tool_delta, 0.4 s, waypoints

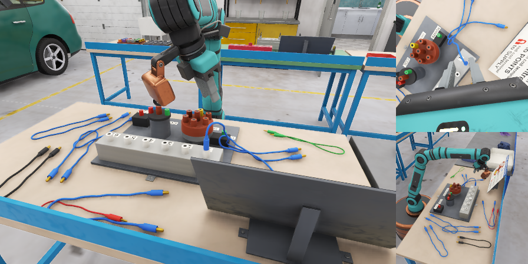R 30 223 578, 34 91 23, 55 0 -83, 30. Base. Camera 485, 0 50 87, 100 0 0

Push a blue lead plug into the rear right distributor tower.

R548515543518474443500 B500500500
